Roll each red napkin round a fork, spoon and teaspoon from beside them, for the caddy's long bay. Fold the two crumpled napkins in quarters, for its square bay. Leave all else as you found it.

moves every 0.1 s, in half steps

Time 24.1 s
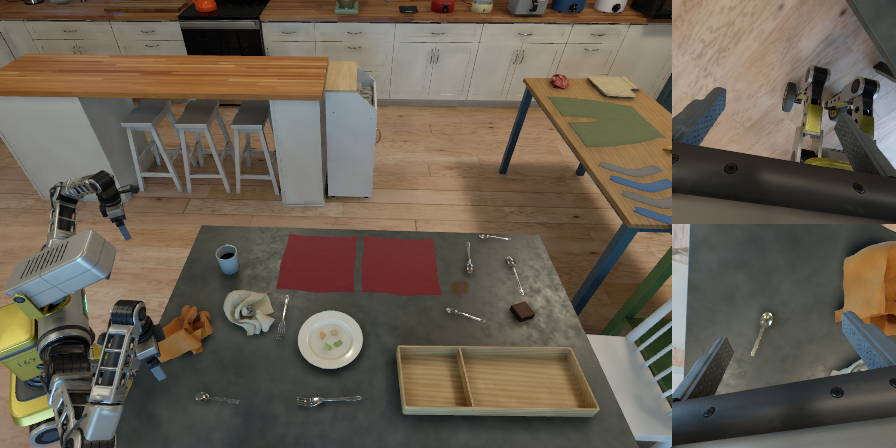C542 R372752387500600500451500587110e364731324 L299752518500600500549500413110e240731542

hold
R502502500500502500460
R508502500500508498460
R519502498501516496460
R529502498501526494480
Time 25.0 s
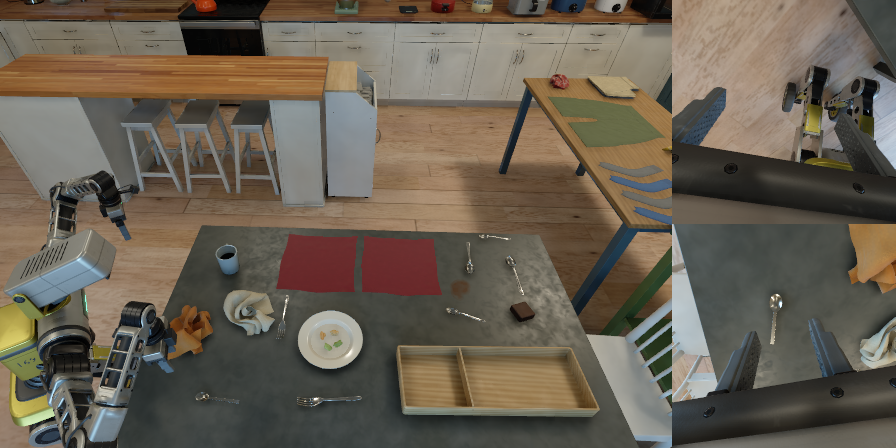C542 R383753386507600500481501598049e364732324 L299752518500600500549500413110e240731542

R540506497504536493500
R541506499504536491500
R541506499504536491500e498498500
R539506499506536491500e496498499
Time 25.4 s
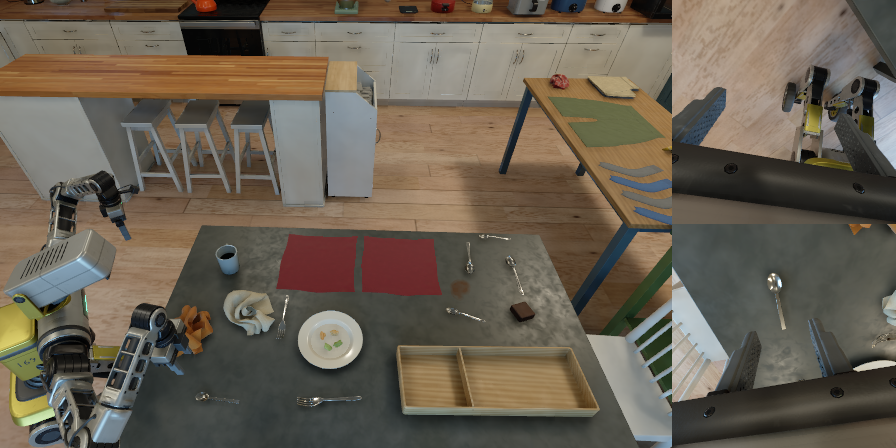C542 R392755386513599500509499600049e365732324 L299752518500600500549500413110e240731542

R539506499506536491500
R540508497506534493500
R540510497506534493500
R540510497508536492500
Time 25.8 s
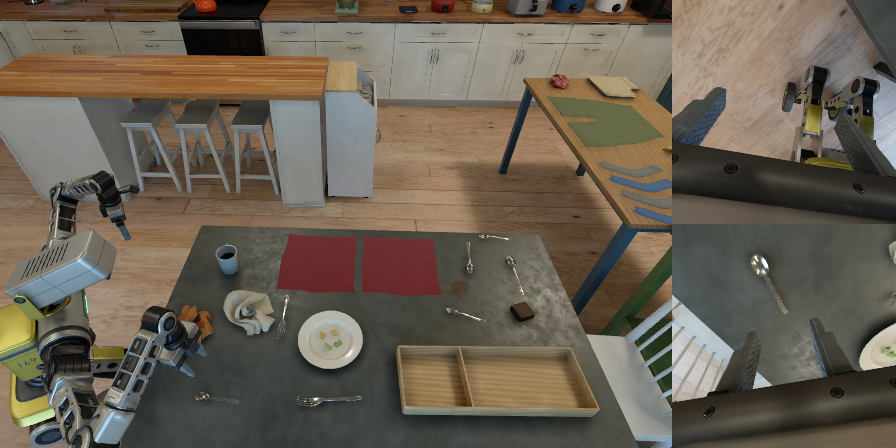C542 R401756385519598501535493593049e365732325 L299752518500600500549500413110e240731542

R539510499508536492500
R539510499508534492500
R541510499508534492500
R540510497510534492500
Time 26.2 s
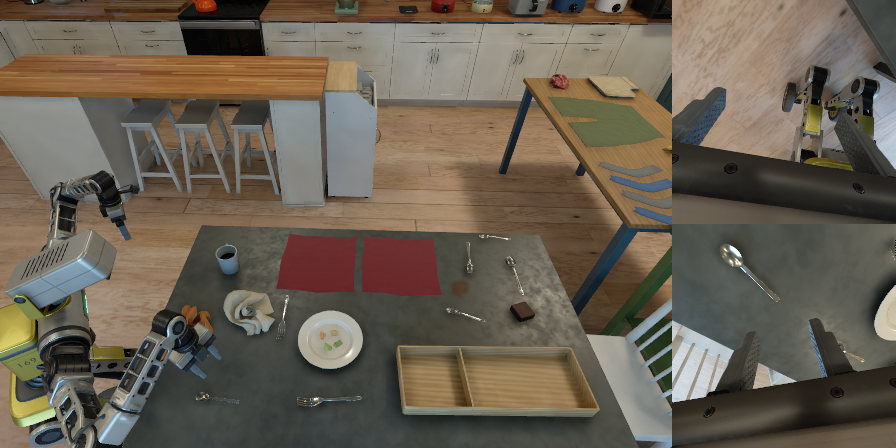C542 R408758385524597501555485582049e366733325 L299752518500600500549500413110e240731542

R540510497510534492500
R540512497510534492500
R541512499512534492500e502496502
R539512499512534492500
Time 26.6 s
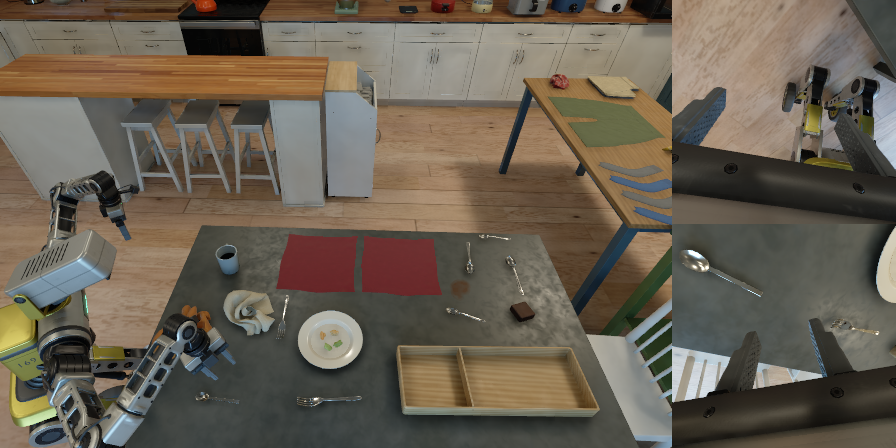C542 R419761384530595501576475560049e366734326 L299752518500600500549500413110e240731542

R539510499512534492500
R540514497512534492500
R540512497512534492500
R539512499514532493500
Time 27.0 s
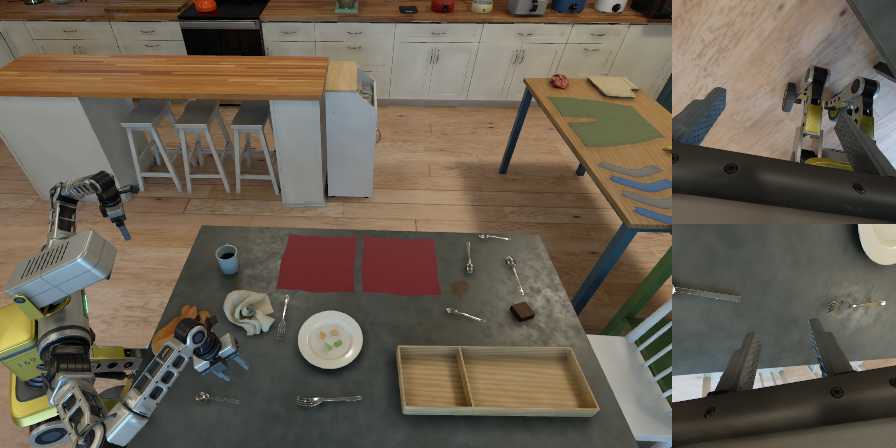C542 R427764384536593501587466536049e368734327 L299752518500600500549500413110e240731542

R537512498514530493500
R523508499507518495500
R508502500503506497500
hold
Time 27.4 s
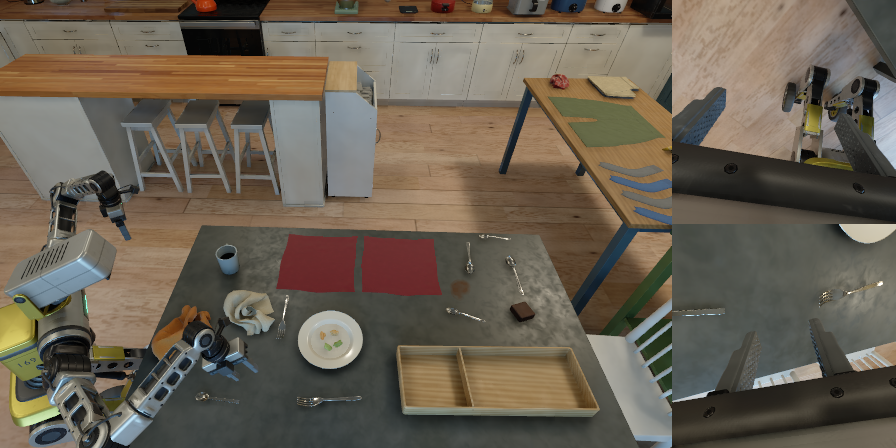C542 R433765383540592502590461520049e368734327 L299752518500600500549500413110e240731542

hold
R516506500507514497500
R533512497512528494500
R540516497514532493500
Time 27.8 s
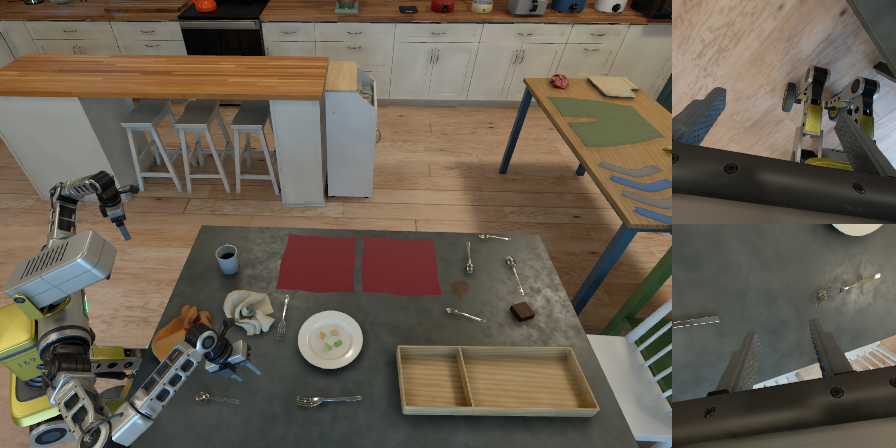C542 R436767383542591502590458509049e369735328 L299752518500600500549500413110e240731542

R539514499516532493500
R540514497518532494500
R540514497518532492500
R539516499518532492500
